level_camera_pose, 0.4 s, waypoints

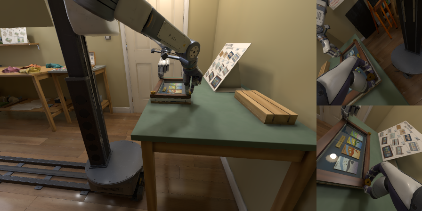R 139 216 655, 0 100 0, 47 1 88, 17, tips 14 30 124, 24 62 125, 6 63 125, -10 42 56, -22 42 51. L 20 217 1022, 0 100 0, 26 0 97, 17, tips 16 -30 124, 24 -62 126, 7 -62 125, -10 -42 56, -22 -41 51. Base. Camera 1078, -1 40 92, 100 3 0
R535554414500600500547501588017t500500500i500500500m500500500r500500500l500500500 L505554505500600500526500597017t500500500i500500500m500500500r500500500l500500500 B500500500

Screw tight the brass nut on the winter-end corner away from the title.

R535554414500600500586500552002t503519494i498492497m500491496r500501499 L505554506500600500572500569003t501481494i498511496m500510496l501501501
